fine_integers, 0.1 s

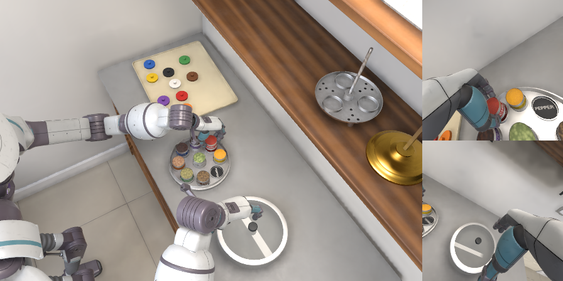R 707 -294 271, 0 0 -100, 100 0 0, 119, tips 21 -14 152, 30 130 154, 6 130 155. L 816 124 70, 0 0 -100, -99 -15 0, 45, tips 21 -26 153, 30 -91 154, 6 -91 154. Base. Camera 490 -639 1353, 21 50 -84, 92 -40 0
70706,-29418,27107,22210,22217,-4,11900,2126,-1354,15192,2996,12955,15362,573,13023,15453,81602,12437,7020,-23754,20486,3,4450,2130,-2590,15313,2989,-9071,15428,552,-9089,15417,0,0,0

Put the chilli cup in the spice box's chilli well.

70705,-29421,27128,22205,22213,-1,11900,2125,-1353,15192,2996,12954,15362,572,13023,15453,81606,12436,5520,-23751,20478,-28,2955,2250,-3579,15096,2966,-8405,15321,594,-8649,15326,4,22,0
